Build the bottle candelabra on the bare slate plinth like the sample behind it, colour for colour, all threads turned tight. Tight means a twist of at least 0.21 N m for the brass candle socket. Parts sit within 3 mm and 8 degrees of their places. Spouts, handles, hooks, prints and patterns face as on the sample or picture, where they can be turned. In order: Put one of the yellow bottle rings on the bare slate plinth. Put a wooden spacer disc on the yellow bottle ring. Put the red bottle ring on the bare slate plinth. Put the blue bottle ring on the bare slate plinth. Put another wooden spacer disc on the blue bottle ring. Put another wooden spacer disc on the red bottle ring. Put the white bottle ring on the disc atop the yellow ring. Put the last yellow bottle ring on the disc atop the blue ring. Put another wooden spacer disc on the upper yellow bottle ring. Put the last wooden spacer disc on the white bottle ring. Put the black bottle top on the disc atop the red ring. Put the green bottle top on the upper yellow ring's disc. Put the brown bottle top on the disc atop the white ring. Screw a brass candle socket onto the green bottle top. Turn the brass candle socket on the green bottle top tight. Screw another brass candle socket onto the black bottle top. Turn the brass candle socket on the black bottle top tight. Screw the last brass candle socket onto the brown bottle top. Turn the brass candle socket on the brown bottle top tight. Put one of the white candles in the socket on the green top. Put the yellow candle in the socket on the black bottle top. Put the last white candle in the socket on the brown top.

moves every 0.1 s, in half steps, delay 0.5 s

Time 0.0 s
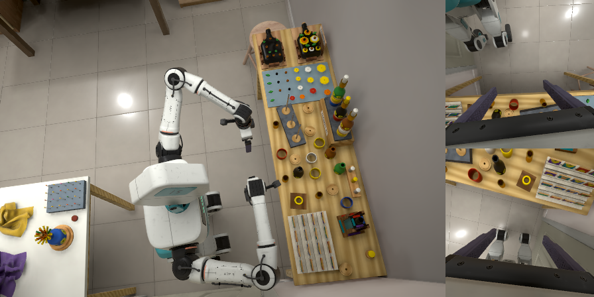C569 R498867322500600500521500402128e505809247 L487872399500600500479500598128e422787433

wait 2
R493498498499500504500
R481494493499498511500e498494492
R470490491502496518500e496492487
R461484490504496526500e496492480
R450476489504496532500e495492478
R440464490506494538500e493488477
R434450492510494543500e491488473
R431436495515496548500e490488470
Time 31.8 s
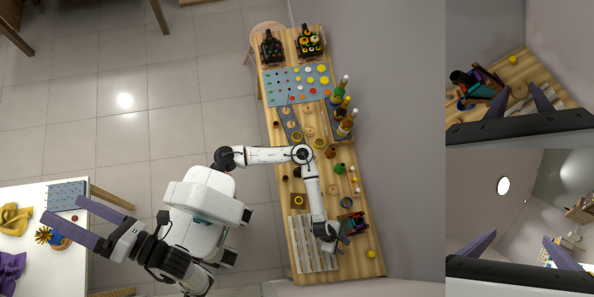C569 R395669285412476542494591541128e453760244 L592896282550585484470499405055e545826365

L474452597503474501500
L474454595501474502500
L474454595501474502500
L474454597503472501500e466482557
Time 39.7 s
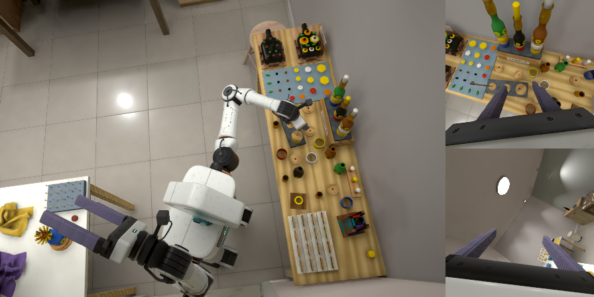C569 R395669285412476542494591541128e452760244 L554863414536591520548500413069e475838438

R500500500 B510501565
B510500566
L500500500 B509500561
B507500552
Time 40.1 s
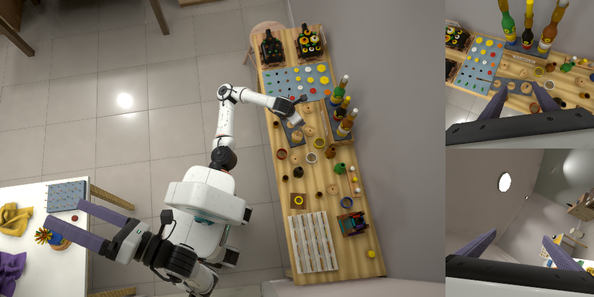C569 R398669281410476536492591540128e456760244 L548863421534591522554500416069e470838439

B505501538
B503501522
L502500499
L503500497
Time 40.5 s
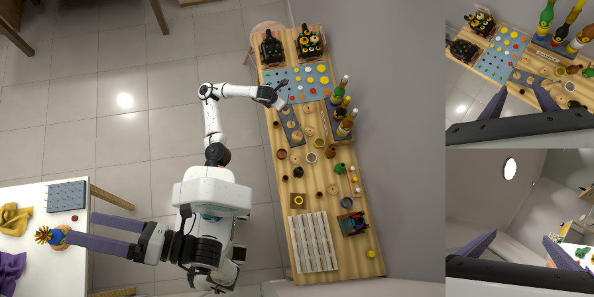C569 R408669274405476517484591538128e472760248 L528864440530591528570500428069e448838442

R497500499
L500500500
hold
hold
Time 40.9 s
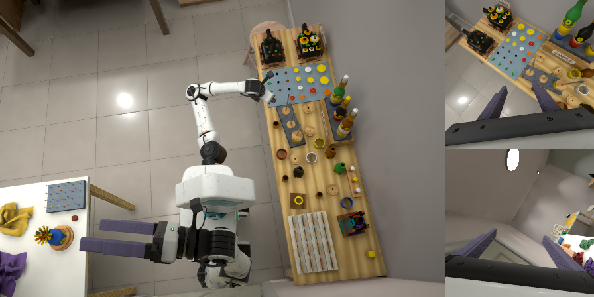C569 R414669271403476508480591536128e482760253 L516863449527591531577499436069e434838442

hold
L505510488500506500500
L509522476500512500500
L513534462502522499500
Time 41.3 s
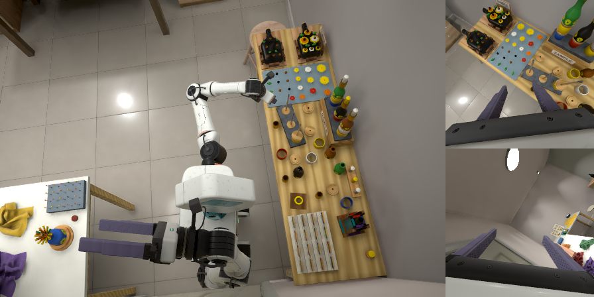C569 R413669271403476508480591536128e481760253 L516863448527591531576500435069e434838442

L516542453502530499500
L518544450500534500500
L518542452499534498500
L516540453499536498500
L514538453499536498495e486510494
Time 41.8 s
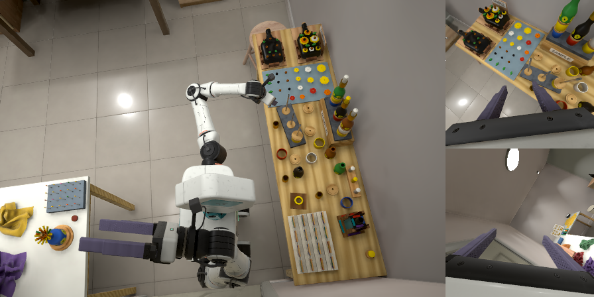C569 R413669271403476508480591536128e481760253 L518867445528591530572500431069e433838442

L515536455499536498500e488510495
L516534457499536498500e492504496
L514536458500536500500e497500499
L512536458499536498500
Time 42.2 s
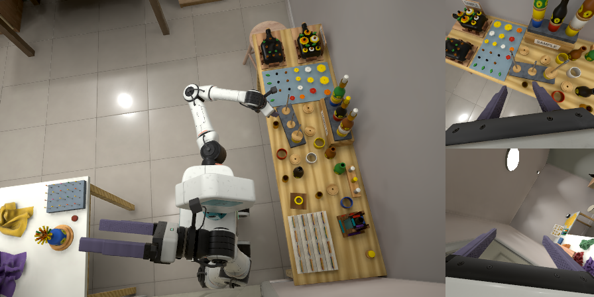C569 R413669271403476508480591536128e481760253 L521875435535591524555501417069e430838441

L512534458499536498500
L512534458499534498500
L514534458499534498500
L514536458499536498500
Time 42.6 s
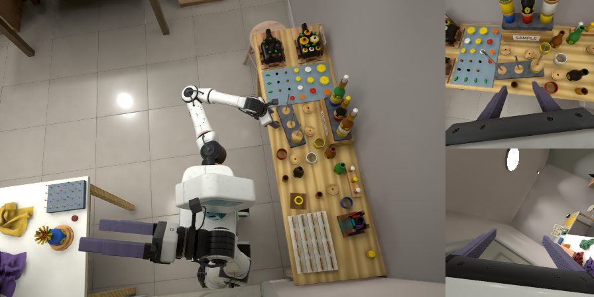C569 R413669271403476508480591536128e481760253 L525884424541590512527500404064e428839440

L513538456500536500500
L512538454499536498500
L512540452499536498500
L514540451499534498500
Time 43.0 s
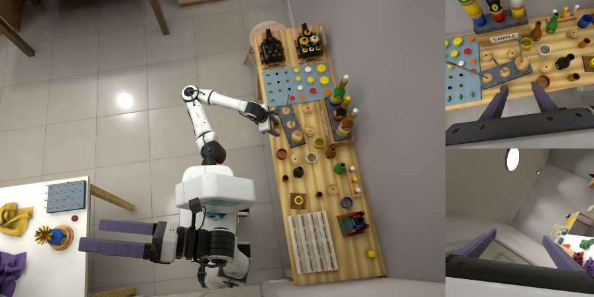C569 R413669271403476508480591536128e481760253 L527892415544590500501500400064e428838440

L515542449499532498500
L513544450499530498500
L509540463498522501500
L505530482498512501500
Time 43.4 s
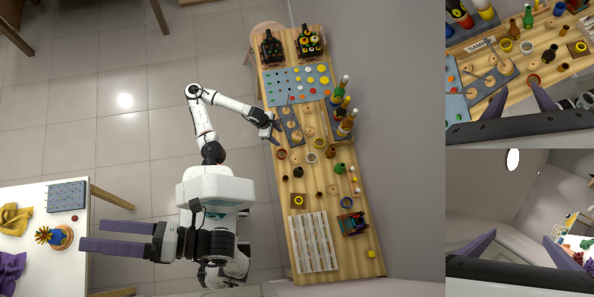C569 R413669271403476508480591536128e481760253 L530900405543590488473500404064e433837442

L502516493500504500500
hold
hold
hold
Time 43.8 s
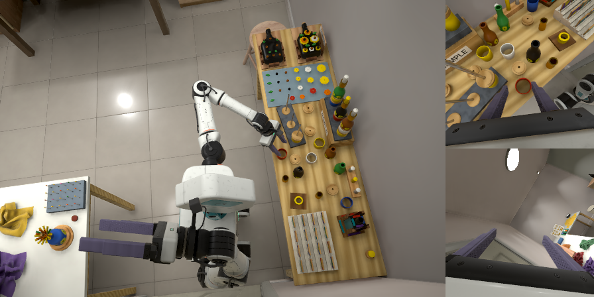C569 R413669271403476508480591536128e481760253 L533910394540589478451500413064e443835444

L503504501
L504510501
L503522501
L503532501
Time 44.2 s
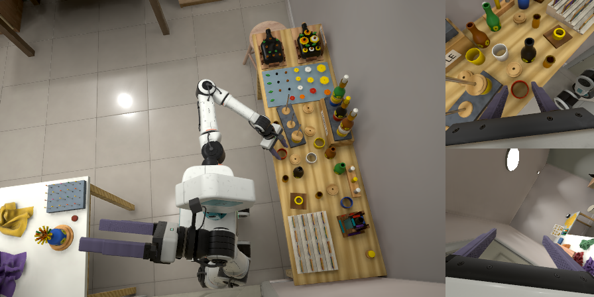C569 R413669271403476508480591536128e481760253 L534913393539589477449500414064e444835445

L500534500
L500528500
L500516500
hold
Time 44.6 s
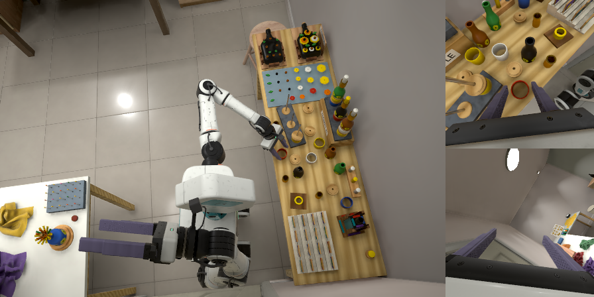C569 R413669271403476508480591536128e481760253 L534915393539589477449500414064e445835445

hold
L498500501500500500460
L500500500500500500460
L500500500500500500460
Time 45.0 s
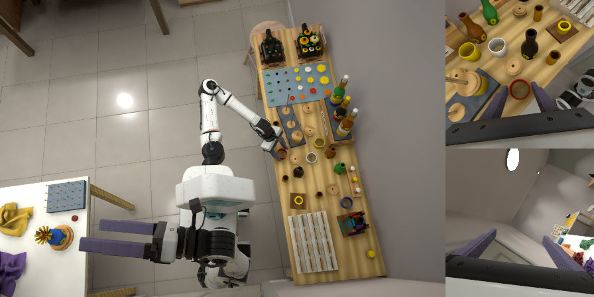C569 R413669271403476508480591536128e481760253 L534921393539589477449500414064e448835445

L500500500500500500460
L500500500500500500490
L500500500500500500490
L500496500500500500490
L500480500
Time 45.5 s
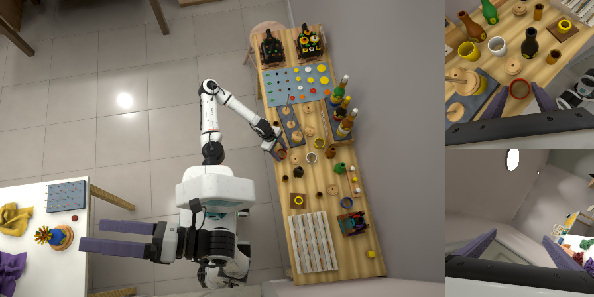C569 R413669271403476508480591536128e481760253 L534921393539589477449500414054e448835445

L501458504e477506495
L506436517500490500500e470508497
L512422530500482500500e472506497
L515416541500476500500e478506497
L518412551500470500500e484508497
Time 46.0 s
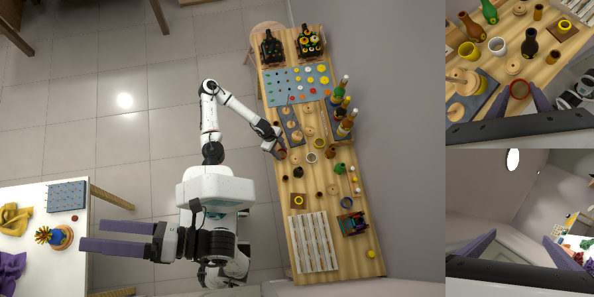C569 R413669271403476508480591536128e481760253 L534919393539589477449500414053e447835445

L520414555500466500500
L520416555500466500500
L522422560500466500500
L524428568500466500500
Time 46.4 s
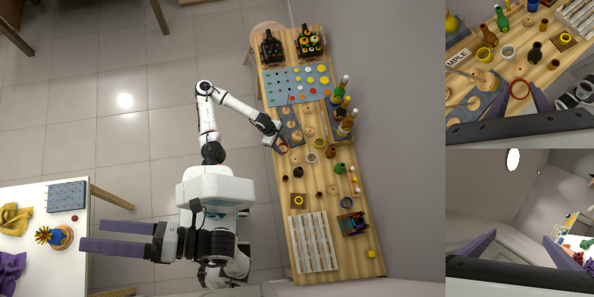C569 R413669271403476508480591536128e481760253 L536903399542589482459500409053e441836444

L528442579500466500500
L530458587502468499500
L526476582502476499500
L522490569502482499500
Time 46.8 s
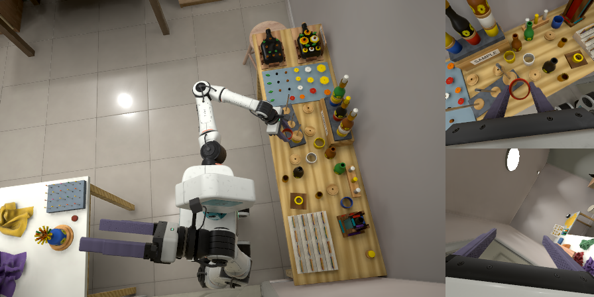C569 R413669271403476508480591536128e482760253 L541885411545589492484500401053e441837444

L514508544502488499500
L507520521
L502516506
hold
